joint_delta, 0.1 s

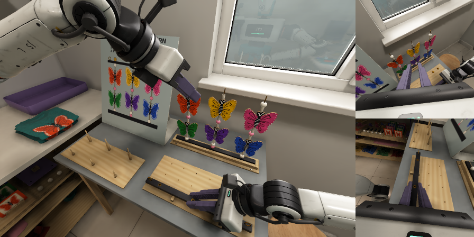R joints 77 40 -108 118 -116 28 5, 377 33 753, 12 70 -71, 99 -17 1, 19. L joints 103 47 -71 118 -96 75 39, 496 80 1072, 56 -41 -72, -60 -80 0, 23. Torso joints 270. Base. Camera 154 23 1253, 77 21 -60, 26 -96 0

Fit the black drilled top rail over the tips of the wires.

R520507508514524512496481 B500500500
